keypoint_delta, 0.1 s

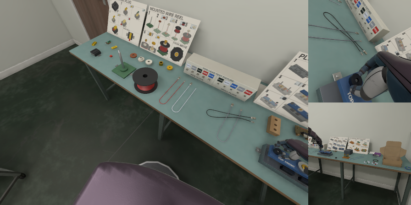R 524 528 101, 0 100 0, 7 0 100, 10, tips 12 23 104, 13 55 105, 5 37 58, -8 34 51, -17 33 47. Base. Camera 601, 0 83 55, 100 0 0

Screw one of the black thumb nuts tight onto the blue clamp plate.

R500500500500500510502500489t503526489i505473488m500500498r500500499l500500499 B500500500
